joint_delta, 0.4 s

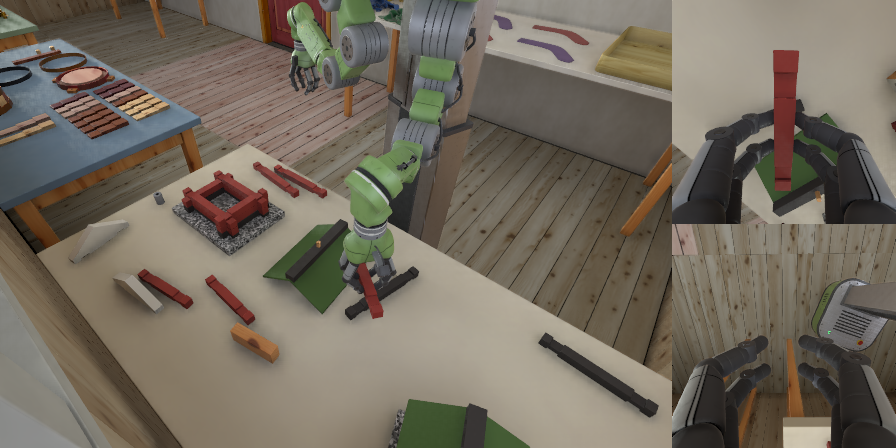R joints 92 -48 83 76 123 145 -80, 69 -497 109, 0 0 -100, -34 94 0, 33, tips 19 -25 146, 18 24 146, -18 24 147, -18 -24 147. L joints 36 -29 80 63 118 149 -114, 376 415 124, 0 1 -100, 96 -29 -1, 16, tips 18 16 146, 18 -16 146, -18 -16 147, -18 16 147. Torso joints 730. Base. Camera 670 801 756, -36 -62 -70, -87 49 0

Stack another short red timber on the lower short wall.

R500504490502506493505501t500500500i500500500m500500500r500500500 L319485496516506504575485t500489496i500516493m500519492r500481492 T504 B500500500
